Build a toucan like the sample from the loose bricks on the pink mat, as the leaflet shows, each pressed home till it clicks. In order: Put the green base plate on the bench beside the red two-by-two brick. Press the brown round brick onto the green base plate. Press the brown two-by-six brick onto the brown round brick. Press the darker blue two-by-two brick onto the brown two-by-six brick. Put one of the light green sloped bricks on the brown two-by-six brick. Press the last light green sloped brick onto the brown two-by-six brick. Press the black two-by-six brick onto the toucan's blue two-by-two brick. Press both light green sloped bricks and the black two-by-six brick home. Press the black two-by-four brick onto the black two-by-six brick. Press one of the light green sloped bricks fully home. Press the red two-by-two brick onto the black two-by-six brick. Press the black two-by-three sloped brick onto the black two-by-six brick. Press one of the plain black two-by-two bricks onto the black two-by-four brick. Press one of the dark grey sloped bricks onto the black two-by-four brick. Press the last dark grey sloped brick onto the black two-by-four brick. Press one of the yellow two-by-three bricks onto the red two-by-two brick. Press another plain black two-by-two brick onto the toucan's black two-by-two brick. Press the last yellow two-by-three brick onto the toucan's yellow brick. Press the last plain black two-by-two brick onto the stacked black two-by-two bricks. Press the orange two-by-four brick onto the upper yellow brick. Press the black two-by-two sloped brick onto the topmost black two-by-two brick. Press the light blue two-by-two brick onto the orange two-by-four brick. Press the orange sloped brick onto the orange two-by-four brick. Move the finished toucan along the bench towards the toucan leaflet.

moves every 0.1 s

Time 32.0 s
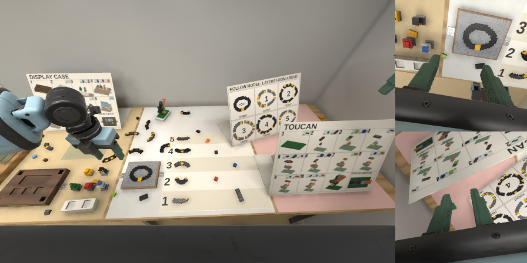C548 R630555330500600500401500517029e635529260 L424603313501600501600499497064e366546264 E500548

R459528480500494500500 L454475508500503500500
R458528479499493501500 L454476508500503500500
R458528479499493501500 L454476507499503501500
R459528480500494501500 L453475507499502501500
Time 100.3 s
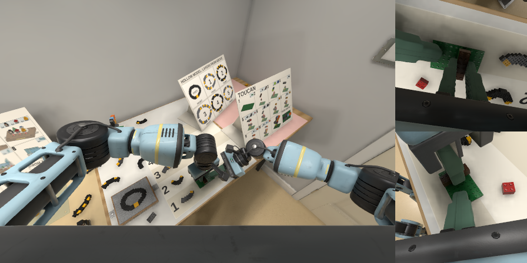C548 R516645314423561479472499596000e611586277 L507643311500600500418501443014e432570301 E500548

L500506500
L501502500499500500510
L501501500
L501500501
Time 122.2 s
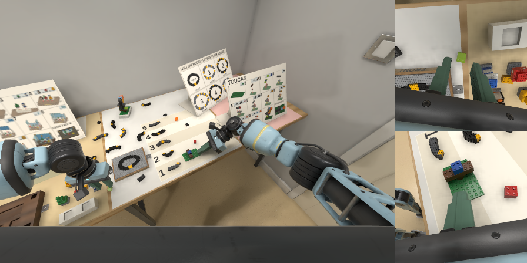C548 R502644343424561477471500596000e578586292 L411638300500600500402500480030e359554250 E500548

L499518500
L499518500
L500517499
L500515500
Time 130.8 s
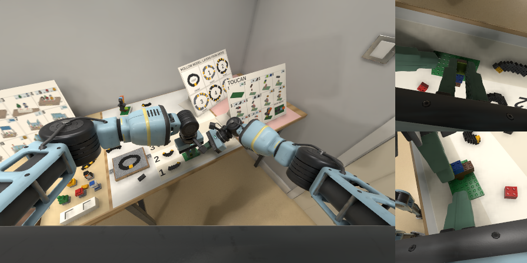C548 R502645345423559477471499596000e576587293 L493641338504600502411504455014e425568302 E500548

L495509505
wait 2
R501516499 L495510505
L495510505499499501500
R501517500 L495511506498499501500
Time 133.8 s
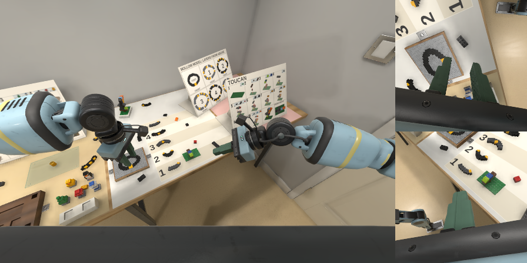C548 R516607318422562509510499599000e625564275 L440610312500600500490500400030e373550274 E500548

R501498492 L492499497
R500502498499500500500
hold
hold
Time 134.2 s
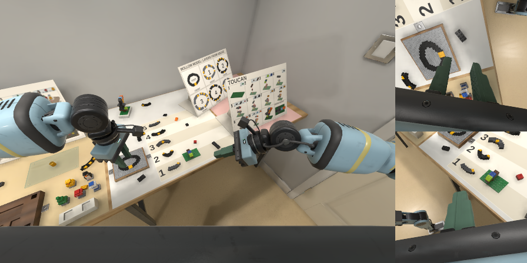C548 R517607316422562510512500599000e626564273 L438609311500600500493500400030e371550272 E500548

hold
hold
L500502500
hold
R500501500 L500501499
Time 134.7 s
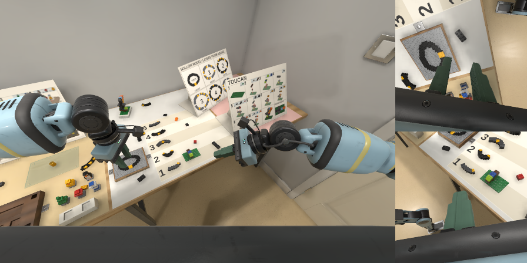C548 R517607316422562509512500599000e626564273 L438610311500600500493500400030e371550272 E500548

hold
hold
hold
B501503501
B502507504
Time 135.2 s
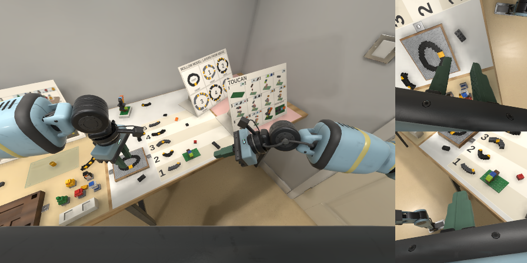C548 R516607316422562509512500599000e625564273 L437610311500600500493500400030e371550272 E500548

B503512507
B504517510
B505522512
B506525514
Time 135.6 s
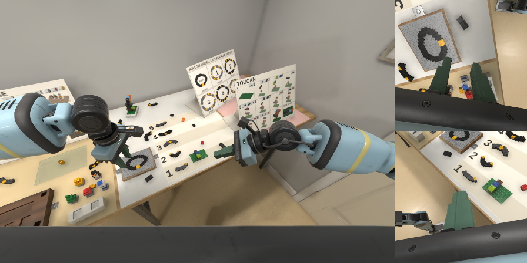C548 R516607316422562509512500599000e625564273 L437610311500600500493500400030e371550272 E500548

B507528516
B508532518
B508534519
B509536520
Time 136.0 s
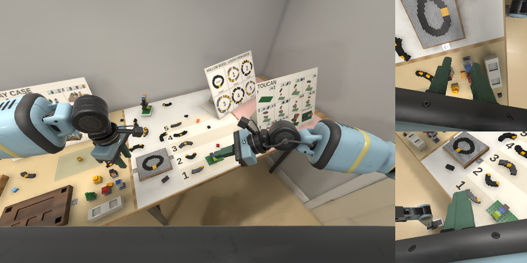C548 R516607316422562509512500599000e625564273 L438610311500600500493500400030e371550272 E500548

B509537521
B509537521
B508537521
B508537521
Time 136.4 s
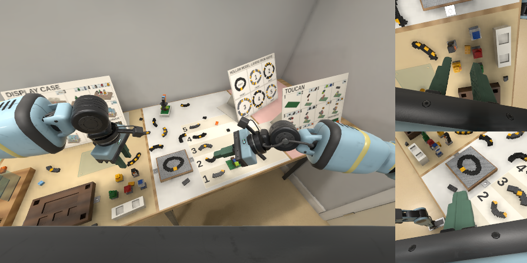C548 R517607316422562509512500599000e626564273 L438610311500600500493500400030e371550272 E500548

B508535520
B508533519
B508530517
B507527516
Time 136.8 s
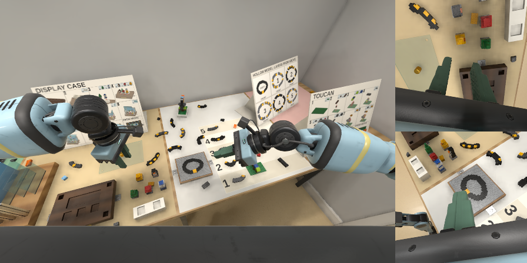C548 R517607316422562509512500599000e626564273 L438610311500600500493500400030e371550272 E500548

B506524514
B505520511
B504516508
B502511506
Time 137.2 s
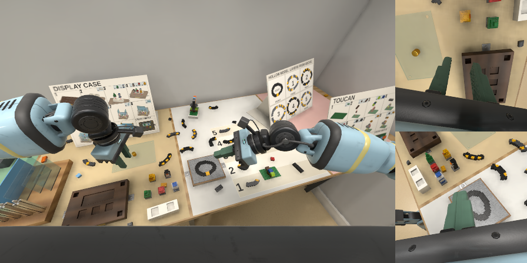C548 R517607316422562509512500599000e626564273 L438610311500600500493500400030e372550272 E500548

B501506504
hold
hold
hold
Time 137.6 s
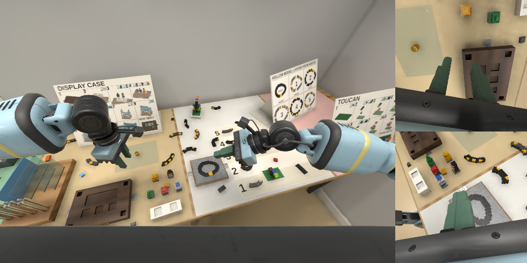C548 R517607316422562509512500599000e626564273 L438610311500600500493500400030e371550272 E500548

hold
hold
R502500510500498500500 L492488499
R504500519500497500500 L482476498
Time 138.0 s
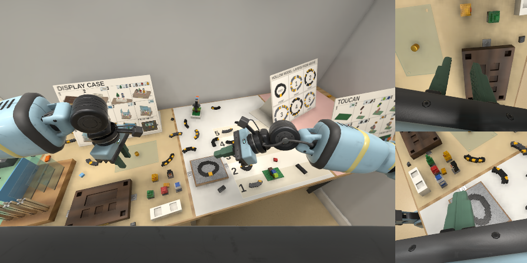C548 R517607317422562508511500599000e625564274 L436608311500600499493499400030e370549271 E500548

R503499521500497500500 L467476496
R502499517500497500500 L454483494
R501499510 L448491493
R501500503500499500500 L446495493
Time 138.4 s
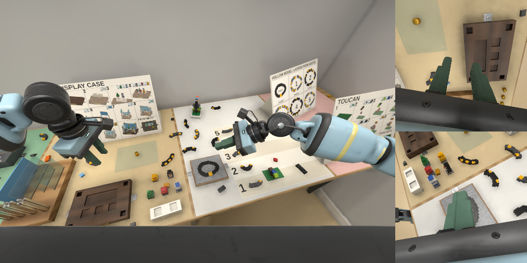C548 R518607324421562505507500600000e623565276 L419600309500600500493500400030e362546256 E500548

L446498493
L446500493
L446501494
L446500494
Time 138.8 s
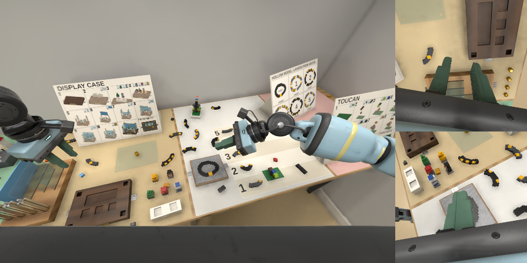C548 R518607324421562505506500600000e622565276 L398600306500600500493500400030e356546239 E500548

L446500493
L446500493
L446500494
L446500494500500500500
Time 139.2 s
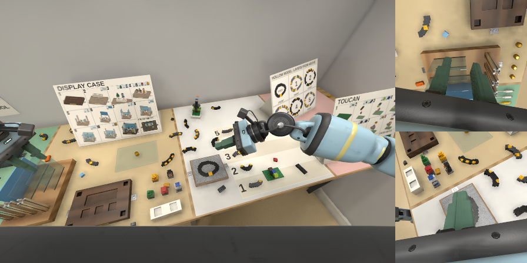C548 R518607324421562505506500600000e623565276 L371600303500600500493500400030e354545228 E500548

L446500493
L446500493
L446500494
L446500494
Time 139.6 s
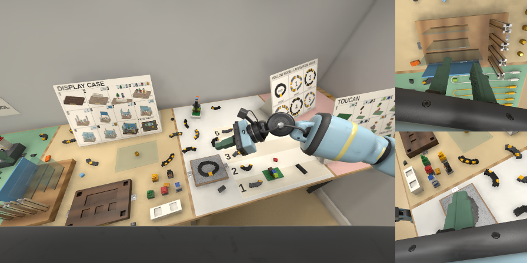C548 R518607324421562505506500600000e623565276 L351600301501600500493500400030e354544224 E500548

L446502494
L447504494
L448510494
L451518495
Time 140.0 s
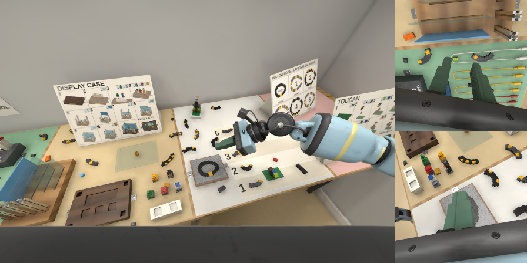C548 R518607324421562505506500600000e622565276 L324602298501600500493500400030e354545226 E500548

L461531496
L473542498
L487550499
L497551501e502508515
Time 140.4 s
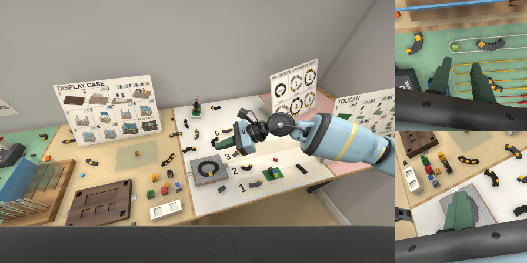C548 R518607324421562505506500600000e623565276 L312618296501600500493500400030e355549234 E500548

L501543501
L500531501
L500518499
hold
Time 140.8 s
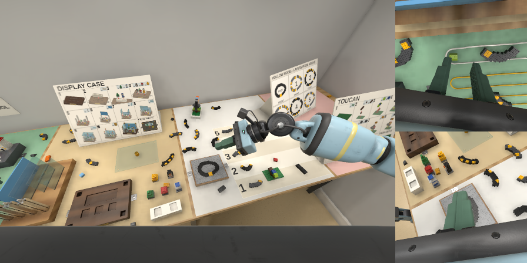C548 R518607324421562505506500600000e623565276 L312632296500600500493500400030e356551238 E500548

hold
hold
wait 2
L501499500
hold
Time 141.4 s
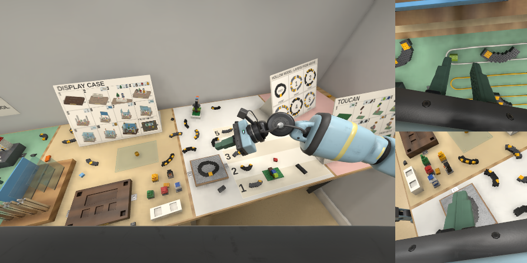C548 R518607324421562505506500600000e622565276 L312632296500600500493500400030e356551238 E500548

hold
hold
L494500504500493500492
L489500506500486500500
L488500507500484500500
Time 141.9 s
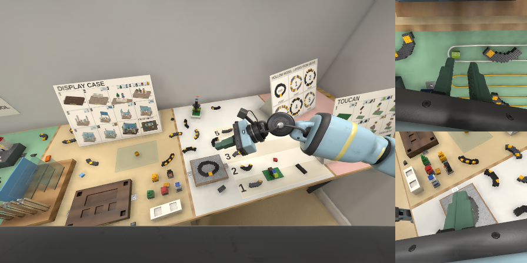C548 R518607324421562505506500600000e622565276 L310632298500600500503500400022e357552241 E500548

L490500506500486500500
L494500504500492500500
hold
hold
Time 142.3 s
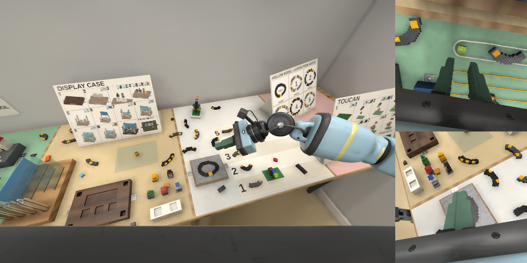C548 R518607324421562505506500600000e622565276 L307632299500600500516500401022e358554246 E500548

hold
L500507500
L500513500
L500517500
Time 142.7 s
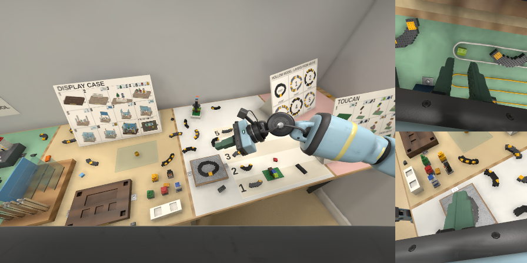C548 R518607324421562505506500600000e622565276 L307636299500600500516500401022e359556247 E500548

L499517500
L500517500
L500517500
L500516500
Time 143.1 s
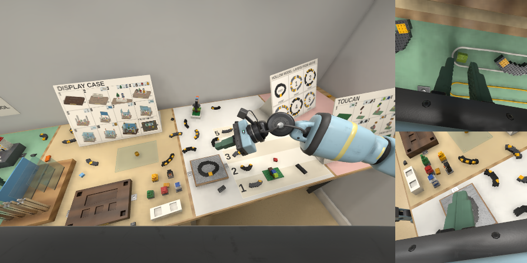C548 R518607324421562505506500600000e622565276 L307642299500600500516500401022e361561251 E500548

L500514500
L500509500
hold
hold
hold
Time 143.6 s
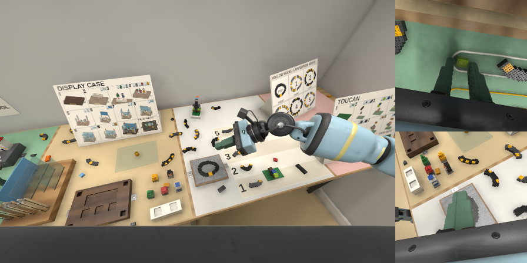C548 R518607324421562505506500600000e622565276 L307646299500600500516500401022e363564254 E500548

L500500500500500500478
hold
hold
hold
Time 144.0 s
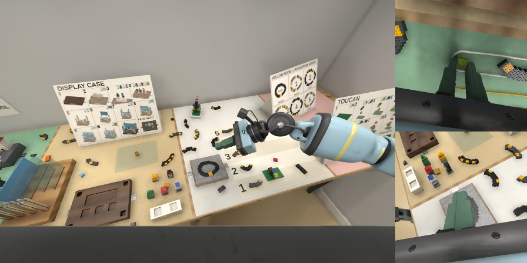C548 R518607324421562505506500600000e622565276 L307646299500600500516500401014e363564254 E500548

L500492500
L500477500
R500500500 L499462499500501500500
R500500500 L500453499500504500500
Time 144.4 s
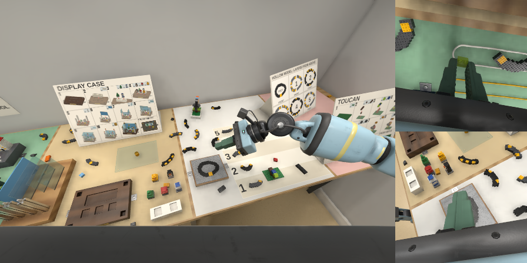C548 R518607324421562505506500600000e623565276 L307637299500600500516500401014e359557248 E500548

L501448500500507500500
L501447500500509500500
L505448501500509500500
L513451502500508499500
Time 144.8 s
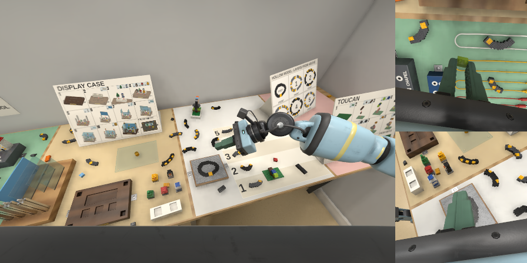C548 R518607324421562505506500600000e622565276 L308614299499600500504500400014e356549239 E500548

L526460504500508499500
L539471506499509500500
L548482508499509500500
L553491509500509499500
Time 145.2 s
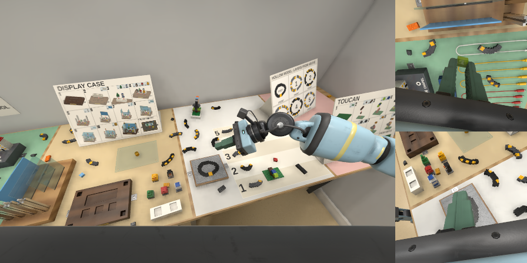C548 R518607324421562505506500600000e622565276 L323601302499600500491500400014e354545231 E500548

L554497509500508499500
L554500508500508499500
L554501509500509499500
L554501509499509499500
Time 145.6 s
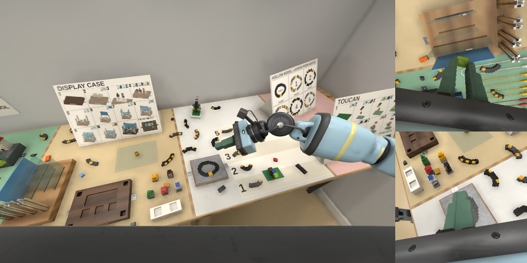C548 R518607324421562505506500600000e622565276 L346599305499600501478500402014e354545228 E500548

L555502509499509499500
L555502509500509499500
L554501509500508499500e501500515
L553500509500508499500e502498519
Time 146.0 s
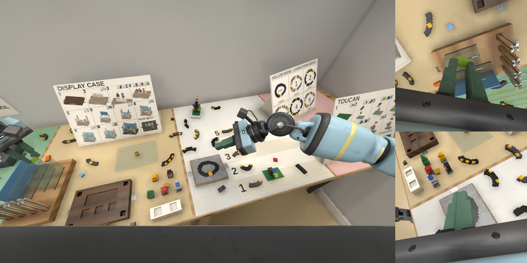C548 R518607324421562505506500600000e622565276 L369600309500600500466500406014e355546233 E500548

L553499509500509499500e504497523
L553500508500509500500
L553500508500509500500
L553501508500508499500
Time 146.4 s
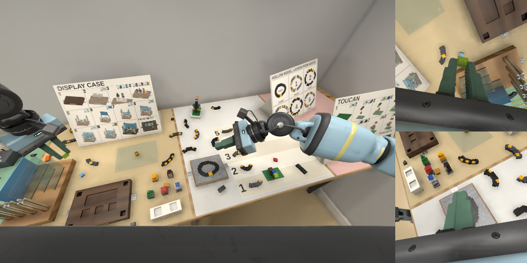C548 R518607324421562505506500600000e622565276 L392600312499600500454500411014e357545244 E500548

L554500509500508499500
L553500509500509500500e515497537
L553500508500509500500e518496538
L553500508500509499500e520497538
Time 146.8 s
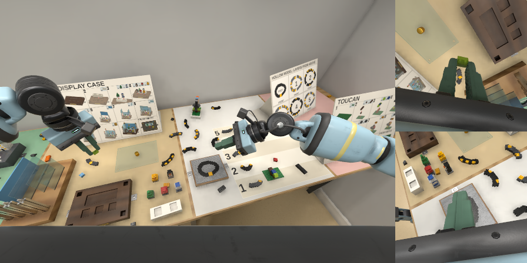C548 R518607324421562505506500600000e622565276 L416600316499600500443500418014e363544259 E500548

L553501508500508499500
L553500509500508500500
L553498509500509500500
L553500509500509500500
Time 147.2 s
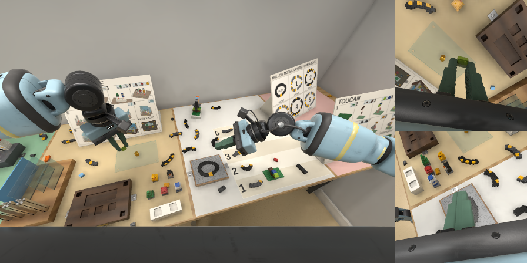C548 R518606324421562505506500600000e623565276 L439599319500600500433500426014e375543276 E500548

L553501509500508500500e537498535
L553500509500508499500e539497532
L553500509500509499500e540498529
L553501508500509500500
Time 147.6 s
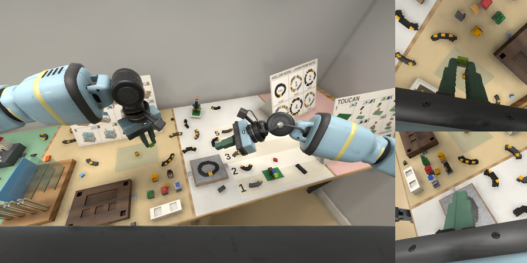C548 R518607324421562505506500600000e622565276 L462600323500600499424500435014e392543291 E500548

L553501508501509500500
L553502508501508500500
L552507508500508500500
L550513508500509499500e547506514
